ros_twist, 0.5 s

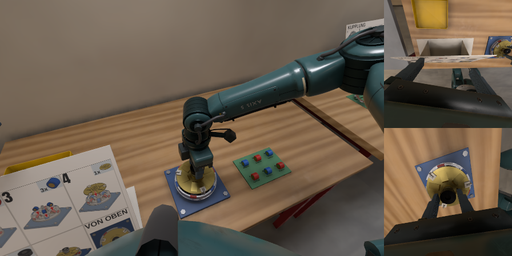R 397 -62 105, 0 0 -100, -98 -20 0, 43. L 340 322 382, 0 -1 -100, 2 -100 1, 110. Base. Head -8 45. Camera 110 -11 566, 70 -10 -71, -14 -99 0

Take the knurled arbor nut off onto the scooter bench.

right_twist: {linear: {x: 0.001, y: 0.000, z: 0.000}, angular: {x: 0.00, y: 0.00, z: -2.17}}
right_gripper: {position: 0.043}
left_twist: {linear: {x: 0.000, y: 0.000, z: 0.000}, angular: {x: 0.00, y: 0.00, z: 0.00}}
left_gripper: {position: 0.110}
cmd_vel: {linear: {x: 0.000, y: 0.000}, angular: {z: 0.000}}
head: {pan: 0.00, tilt: 0.00}
